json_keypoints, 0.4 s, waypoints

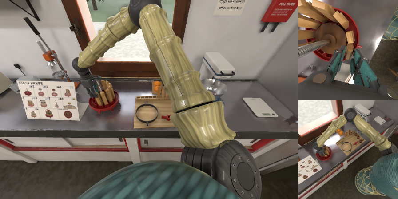R 840 -144 193, 0 -1 -100, -76 65 -1, 24. Base. Head -40 45. Camera 113 -53 752, 54 -45 -71, -64 -77 0
{"arm": {"points": [840.0, -142.5, 313.2, 856.4, -158.3, 193.4, 822.9, -129.6, 193.1]}, "base": [0.0, 0.0, 0.000], "head": [-0.698, 0.785]}

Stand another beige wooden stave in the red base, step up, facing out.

{"arm": {"points": [839.8, -140.8, 323.4, 856.6, -157.3, 203.7, 823.1, -128.6, 203.1]}, "base": [0.0, 0.1, 0.000], "head": [-0.696, 0.785]}
